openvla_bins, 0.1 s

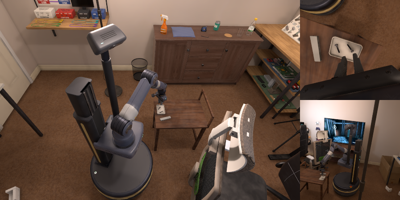R 101 29 1595, -3 67 74, -62 -59 51, 20. Base. Camera 1783, 4 -67 -74

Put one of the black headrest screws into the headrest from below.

129 129 127 128 147 151 45 128 128 128
